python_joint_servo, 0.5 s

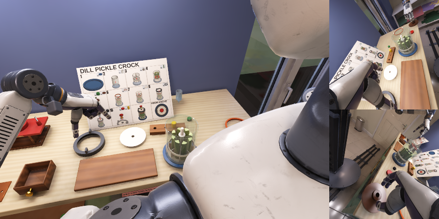R joints 64 108 -93 130 118 -47 -77, 268 -348 59, 0 0 -100, 21 98 0, 46, tips 15 17 124, 23 77 125, 6 78 125, -10 40 66, -21 39 60. L joints 52 62 -33 109 99 -83 -28, 487 264 217, 1 0 -100, -38 92 0, 71, tips 16 12 123, 15 -105 124, 6 -44 74, -10 -40 66, -21 -39 60. Torso joints 744. Base. Camera 2 203 621, 72 -29 -63, -39 -92 -2
right.servo_j([1.119, 1.879, -1.628, 2.267, 2.057, -0.823, -1.344])
right.gripper.move(0.046)
right.move_thumb(0.015, 0.017, 0.124)
right.move_index(0.023, 0.077, 0.125)
right.move_middle(0.006, 0.078, 0.125)
right.move_ring(-0.010, 0.040, 0.066)
right.move_little(-0.021, 0.039, 0.060)
left.servo_j([0.915, 1.084, -0.583, 1.897, 1.720, -1.452, -0.497])
left.gripper.move(0.071)
left.move_thumb(0.016, 0.012, 0.123)
left.move_index(0.015, -0.105, 0.124)
left.move_middle(0.006, -0.044, 0.074)
left.move_ring(-0.010, -0.040, 0.066)
left.move_little(-0.021, -0.039, 0.060)
torso.move(0.744)
base.move(0.000, 0.000, 0.000)

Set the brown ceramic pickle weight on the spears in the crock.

right.servo_j([1.092, 1.841, -1.675, 2.240, 2.039, -0.762, -1.371])
right.move_middle(0.006, 0.077, 0.125)
right.move_ring(-0.010, 0.040, 0.065)
left.move_index(0.016, -0.106, 0.124)
left.move_middle(0.006, -0.043, 0.074)
